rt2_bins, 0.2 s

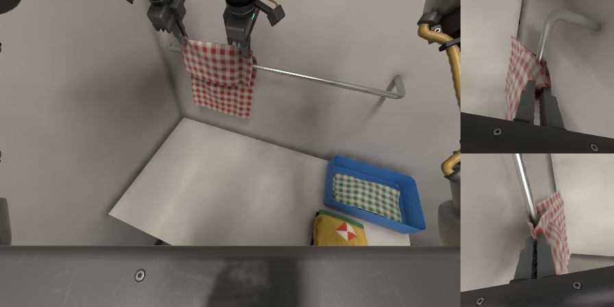R 648 -45 516, 39 -15 -91, -85 34 -42, 3. L 729 152 518, 39 -16 -91, 84 -34 43, 8. Base. Head 0 56. Camera 122 0 759, 56 0 -83, 0 -100 0

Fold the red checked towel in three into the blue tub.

0 124 129 134 128 128 128 242 124 130 134 128 128 128 242 128 128 128 128 128
